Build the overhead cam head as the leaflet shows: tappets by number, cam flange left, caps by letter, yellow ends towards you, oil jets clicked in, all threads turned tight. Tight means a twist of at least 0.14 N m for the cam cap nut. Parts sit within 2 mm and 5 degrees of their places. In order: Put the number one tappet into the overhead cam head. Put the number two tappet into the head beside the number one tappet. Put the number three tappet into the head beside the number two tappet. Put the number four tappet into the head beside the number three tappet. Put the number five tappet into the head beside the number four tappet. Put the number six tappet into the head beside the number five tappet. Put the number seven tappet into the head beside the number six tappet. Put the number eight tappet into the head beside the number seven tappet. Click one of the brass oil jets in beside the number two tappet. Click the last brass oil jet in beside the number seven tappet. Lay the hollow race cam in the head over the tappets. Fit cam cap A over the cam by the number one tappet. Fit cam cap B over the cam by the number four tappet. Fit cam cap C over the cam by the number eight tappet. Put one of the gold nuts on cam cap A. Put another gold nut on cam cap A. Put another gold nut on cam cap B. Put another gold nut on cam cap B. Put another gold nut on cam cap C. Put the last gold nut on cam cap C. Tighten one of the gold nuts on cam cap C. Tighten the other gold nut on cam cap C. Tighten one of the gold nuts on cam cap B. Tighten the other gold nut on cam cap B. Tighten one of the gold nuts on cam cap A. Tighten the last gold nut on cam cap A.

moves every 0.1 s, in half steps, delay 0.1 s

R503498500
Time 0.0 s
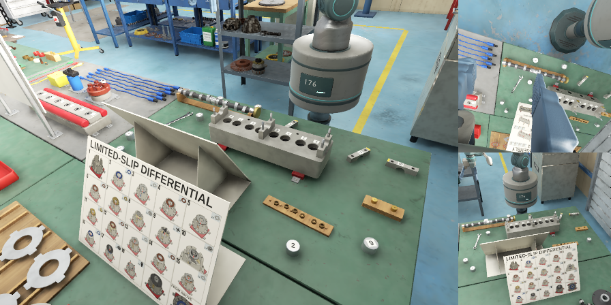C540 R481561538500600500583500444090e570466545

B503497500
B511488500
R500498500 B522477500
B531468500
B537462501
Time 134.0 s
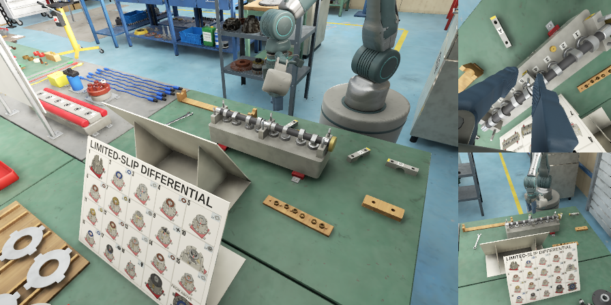C540 R534616442505600492505492400029e607508484

R537528559502436506500
R538550557502442503500
R531572544502454503500
R522588531502468503500
R516594518503482500500
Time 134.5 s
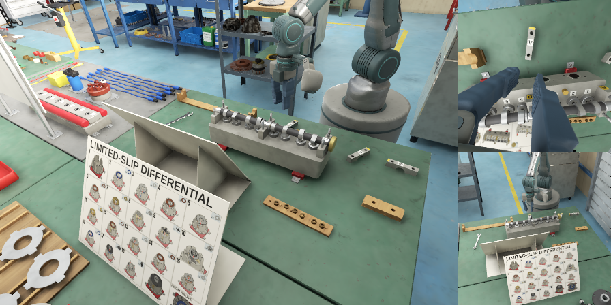C540 R543627457503600495558494419029e612506488

R507590510502492499500
R503570505
R504546502
R503520500
R503506500
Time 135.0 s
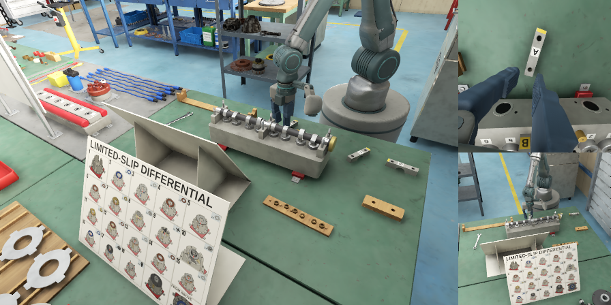C540 R545649459504600496565495424029e598511483

R503498500
hold
hold
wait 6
R501512502
R501528502498498501500
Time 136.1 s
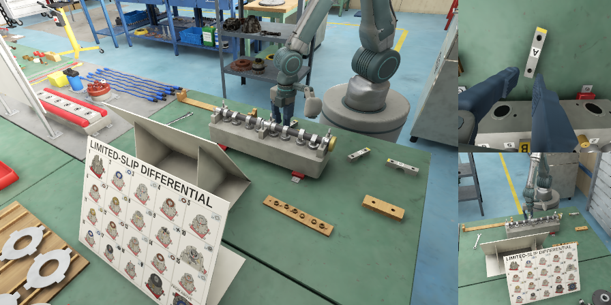C540 R545650459504600496565495424029e598511483

R500532503
R500526503
R501514502
hold
hold
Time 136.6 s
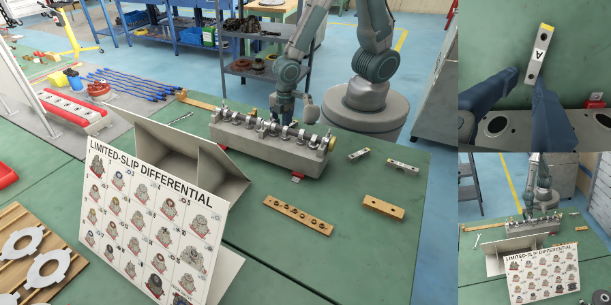C540 R544657459504600496566494425029e592514481

R503496500501500502479
hold
hold
hold
R501494502
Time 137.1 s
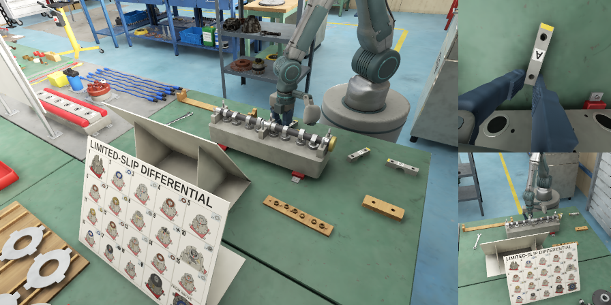C540 R545657459503600496566495425017e592514481

R501478502
R503454500
R505428497
R505408489
R508402477500496500500
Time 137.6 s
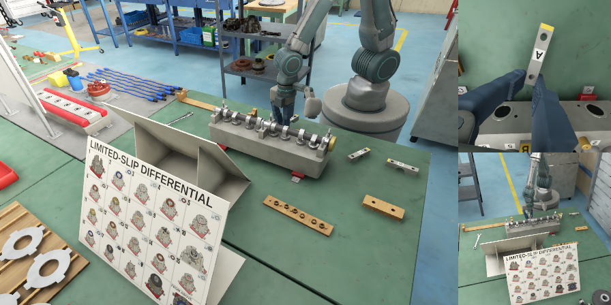C540 R545648459502600496566495425017e600510484

R512406462500494497500
R519418440500492497500
R523432425499490498500
R528448411500488500500
R531464402499488498500
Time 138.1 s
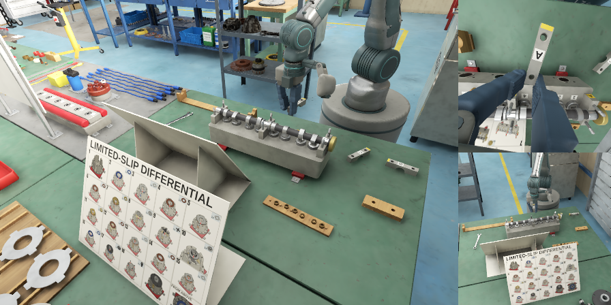C540 R548625447503600497570495429017e614506486

R532478396499488498500
R530484398499486498500
R532484396497486500500
R532486396497488500500
R531486399497488500500
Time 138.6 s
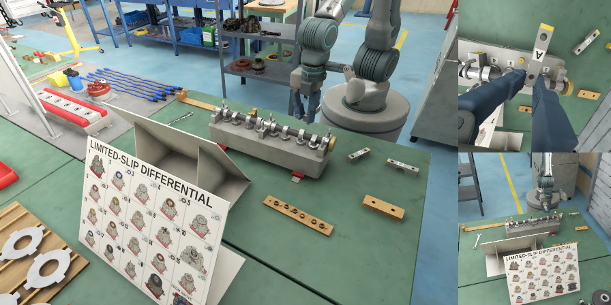C540 R556618420503600498578496437017e614507478

R529490406499488498500
R522500431499490498500
R514512458
R507510483497498500500
hold
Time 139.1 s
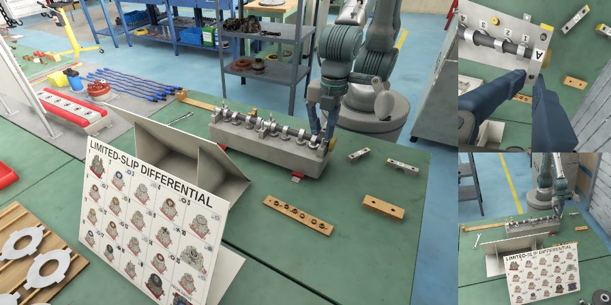C540 R562617399504600498583496444017e611510468

hold
hold
hold
hold
R500500503
R498500501
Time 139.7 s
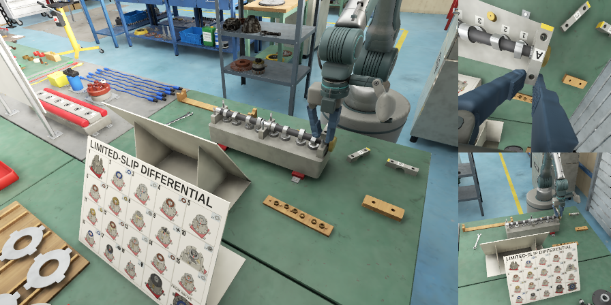C540 R562618398504600497583495445017e611510467

hold
hold
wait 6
R502504503
R502512506500500503500
R501516504
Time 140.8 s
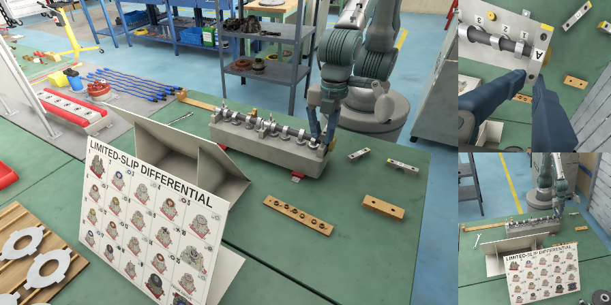C540 R562620398503600497583496445017e610511467

R502516503
R501520502
R501524502
R501522502
R501518502
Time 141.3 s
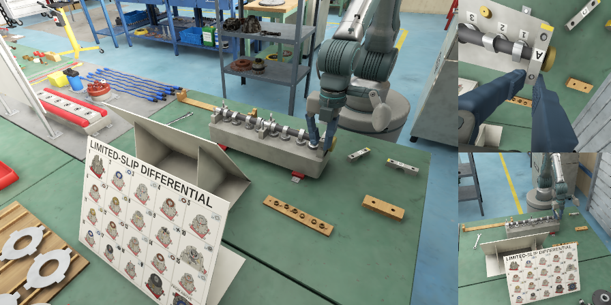C540 R562626398503600497583496445017e609511465

R501508502
R501500502
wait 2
R501498502500500500510
R501498502500500500507
hold
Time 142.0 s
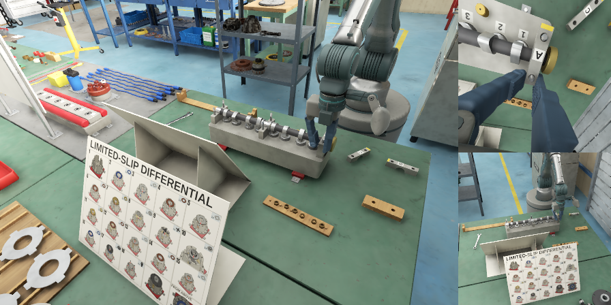C540 R562628398503600497583496445017e608512464

hold
R503490500
R503476500
R503462500
R503454500
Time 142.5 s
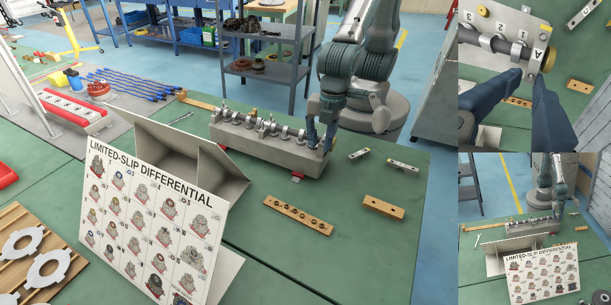C540 R562625398503600497583496445024e609512465

R519458499500490500500
R549470497500474500500
R581492496501458502500
R605514496501444502500
R616530498500438500503
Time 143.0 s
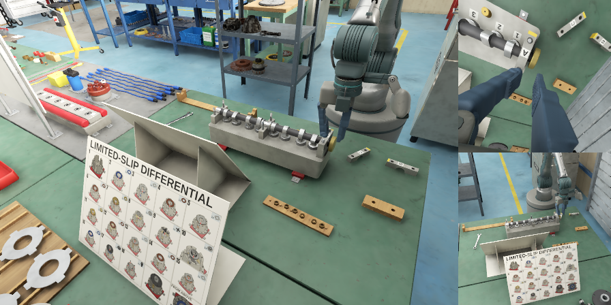C540 R572618397502600497592497461024e616509470

R619534499502436499500
R619532501502436499500
R618532504502436499500
R617534510500436497500
R616534511502436496500
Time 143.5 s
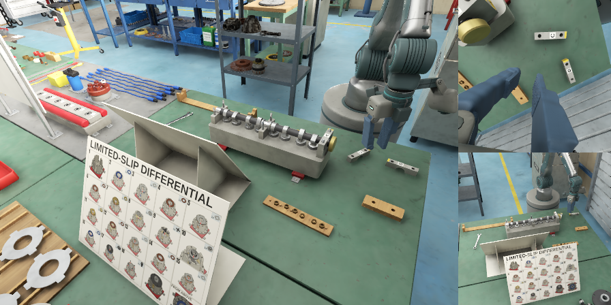C540 R607628397502600501597498526027e627507471

R613534510502438496500
R610536513502438496503
R595546513501446494500
R573564512501458494500
R545568508499474496500
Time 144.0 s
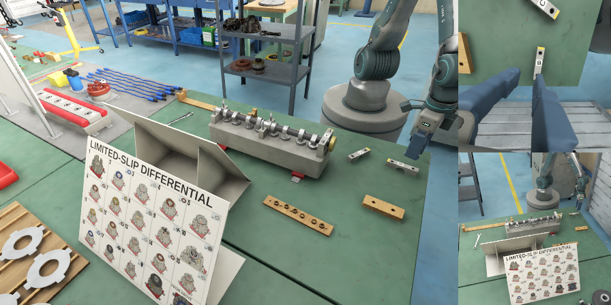C540 R633637400502600504572496570030e632508467

R521556505500488497500
R505534504
hold
hold
hold
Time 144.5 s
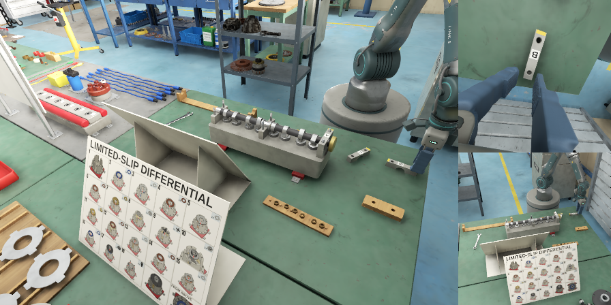C540 R639650400503600505562495578030e634512457

hold
hold
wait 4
R498514501
R497528502
R496532501
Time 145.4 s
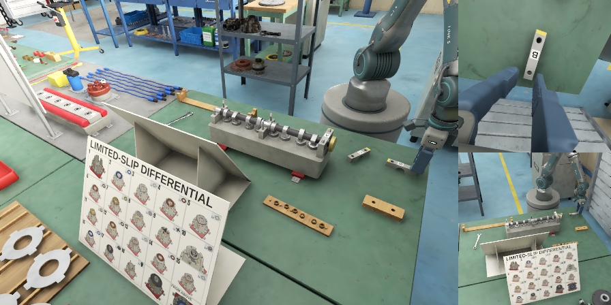C540 R639651400503600504562495578030e634512456

R497524500497498500500
R498514501
hold
hold
hold
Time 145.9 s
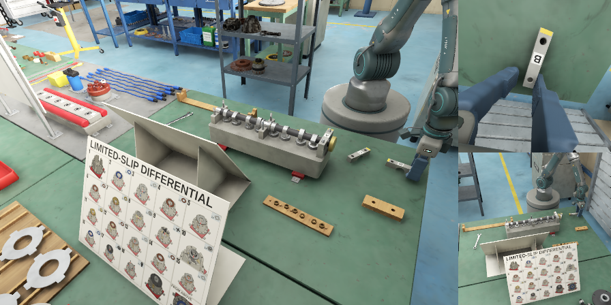C540 R638657400503600504562495579030e634514451

hold
hold
R500496503
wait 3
R500498503500500500478
hold
hold
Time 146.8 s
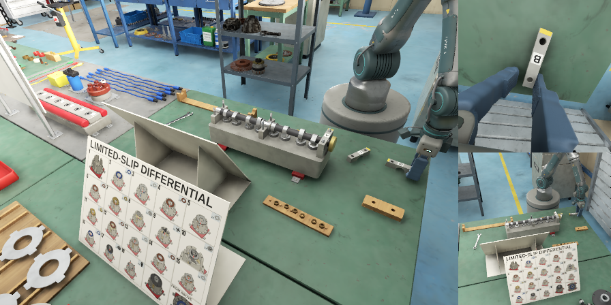C540 R638657400503600504562495579029e634514451

hold
hold
hold
R500486503
R500464503
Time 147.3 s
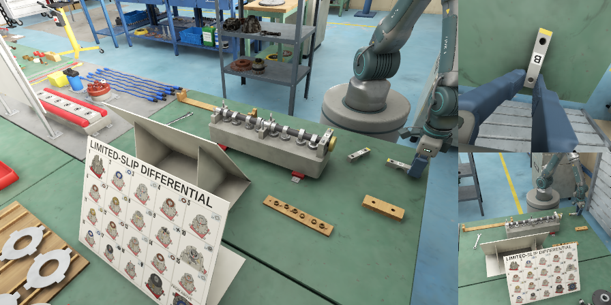C540 R638657400503600504562495579017e634514451

R500436503
R498408501
R492394503500504500500
R482392506501508502500
R463398507501514502500
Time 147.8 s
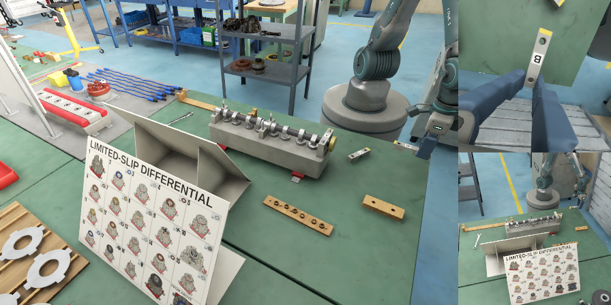C540 R637636401503600503563495577017e634508467

R439410511501522502500
R417430515501530502500
R400452517501536502500
R389472520501540502500
R384488523500544503500
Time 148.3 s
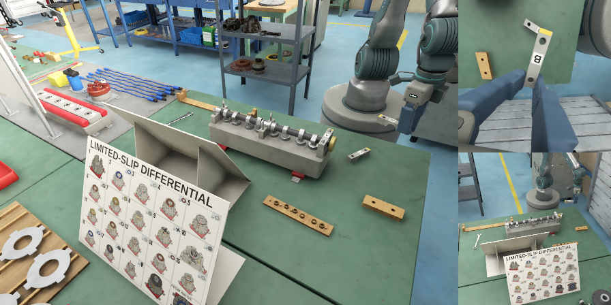C540 R617617404505600503581495559017e630505482

R381496526501544504500
R381498526501544504500
R378498525500544503500
R379500527500544503500
R378498528501542504500
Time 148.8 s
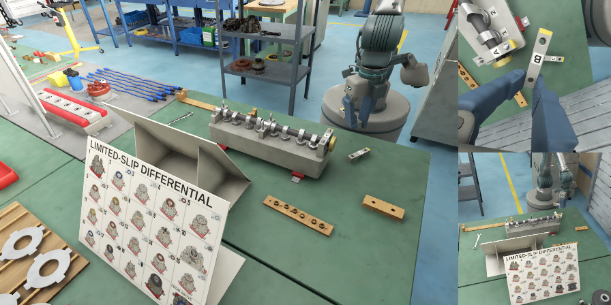C540 R582616411505600500598495517017e623505481

R379500530502542503500
R377500531501544502500
R378500533500544503500
R378498533500544503500
R379498534501544502500
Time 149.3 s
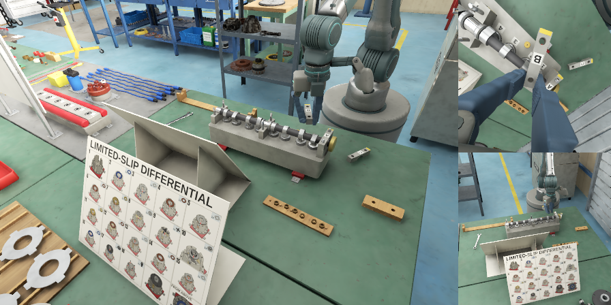C540 R553616418505600498598495481017e613508477

R379500534501542502500
R382500535501542502500
R403506530501534502500
R436514521501522502500
R468516510501512502500
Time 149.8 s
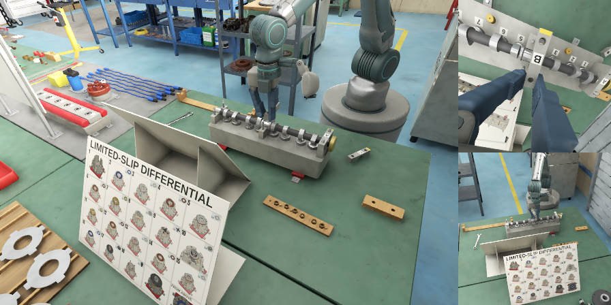C540 R524616426505600497586494449017e596513473

R489508505501506502500
hold
hold
hold
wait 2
R504496499
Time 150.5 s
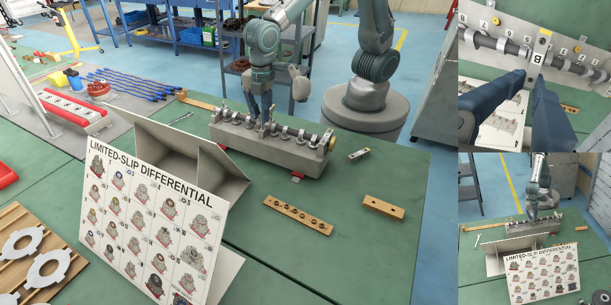C540 R521618427504600497583495445017e593515473

hold
hold
hold
R503498500
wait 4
R506504501498500501500
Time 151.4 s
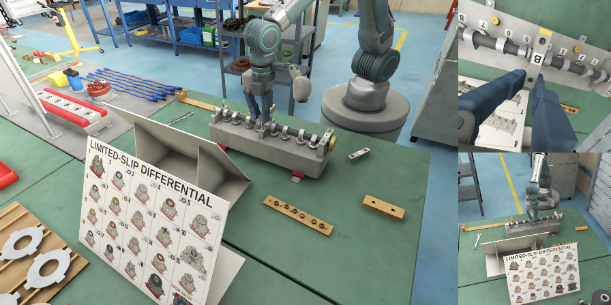C540 R521618426504600497583495445017e593515473

R506512501500500503500
R504514502500502503500
R503516500
R503522500
R503526500
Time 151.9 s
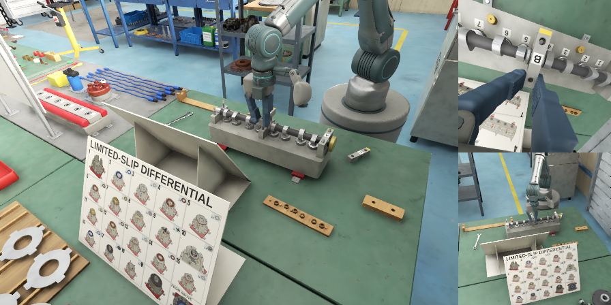C540 R521623427503600497583496445017e593515472

R503522500
R503518500
hold
hold
R504500499500500500510
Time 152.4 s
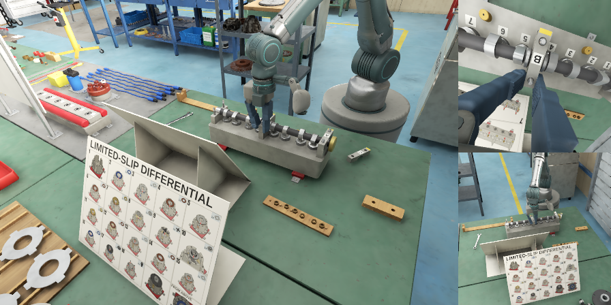C540 R521628427503600497583496445017e591516471

R504500499500500500507
hold
hold
R501494502
R503480500
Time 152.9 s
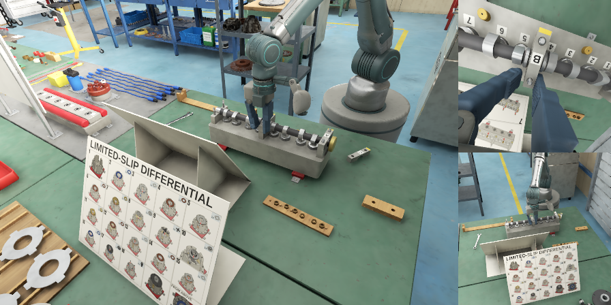C540 R522628426503600497583496445024e590516471

R504466499
R504456499
R507452500
R532454497500506500500
R559462490500512500500
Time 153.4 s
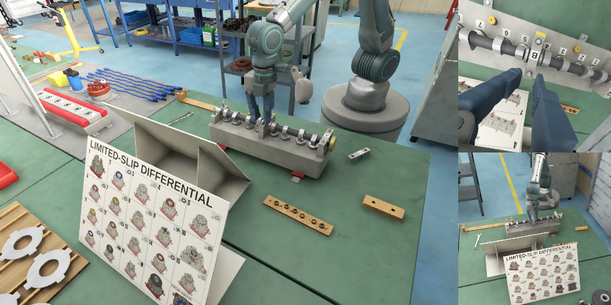C540 R523618426503600496583496444024e594514473

R584476487500516500500
R594490484500518500503
R599498484499518498500
R599498484499518498500
R600498485499520498500
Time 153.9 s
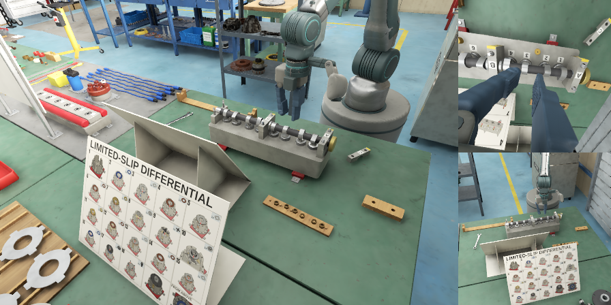C540 R546615422502600496573496432027e609508478

R602498484499520498500
R599498484500520497500
R599500484500520497500
R599508484498518497500
R598516486498518497500
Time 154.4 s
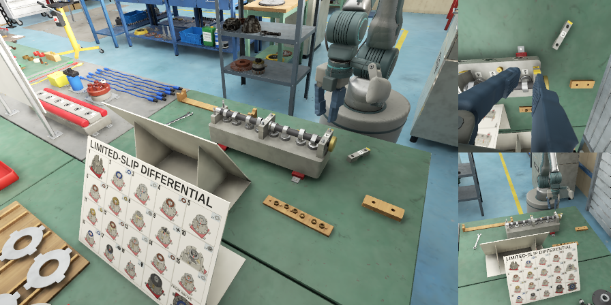C540 R573615417501600496558496419027e623505484

R590534488499518498500
R581554489499516498500
R563574492498512497500
R543588494498508497500
R525594497
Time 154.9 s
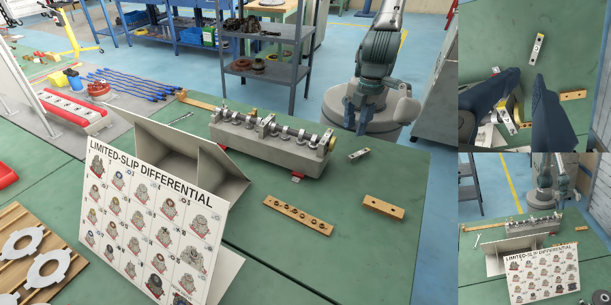C540 R593630414502600495546495411027e626505484

R512592499
R504574502
R502550503500500500500
R501522502
R501506502
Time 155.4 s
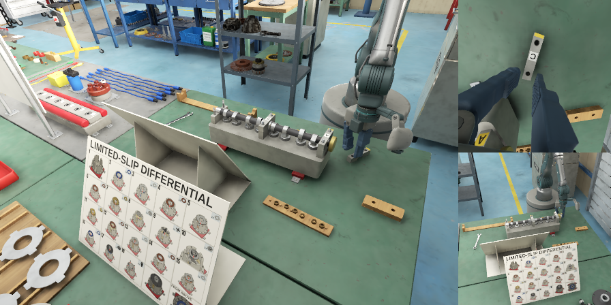C540 R596650414502600496545495411027e619509468

hold
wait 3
R500498503
R497498502
hold
hold
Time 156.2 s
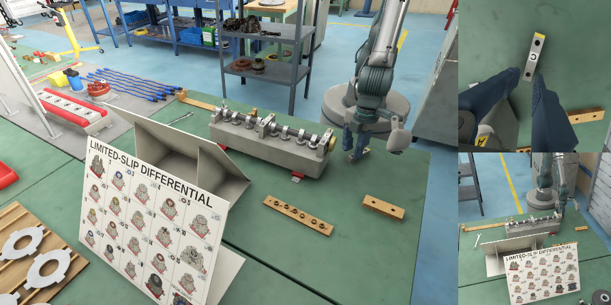C540 R595650414502600495546495411027e619509467

hold
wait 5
R502512503
R502528506
R499532506
R499524506
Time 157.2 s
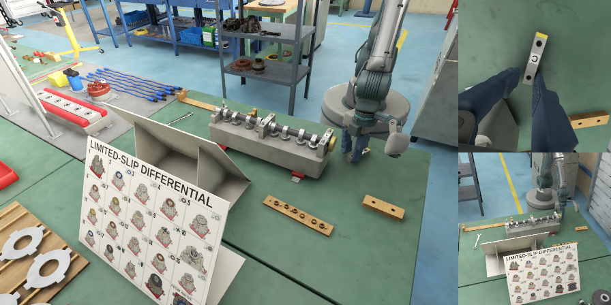C540 R595654414502600495546495411027e617510465

R501512504
hold
hold
R501498502500500500481
hold
hold
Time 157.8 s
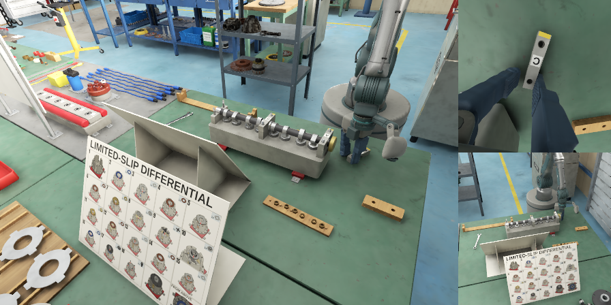C540 R595657415502600495545495411027e616511462

hold
hold
hold
R501494502
R501474502
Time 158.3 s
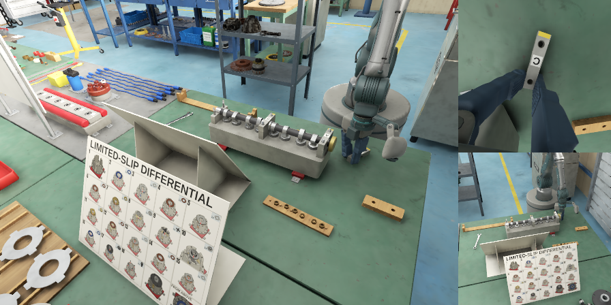C540 R595657415502600495545495411017e616511462

R501450502
R498420501
R496398501
R486390505500498500500
R474394511500496500500
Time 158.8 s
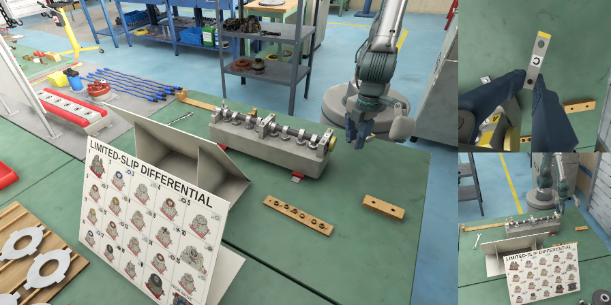C540 R595638415502600495546495411017e622506475

R451406518502494499500
R431420524502492499500
R415444529502490499500
R404466534501488502500
R398484536502488503500
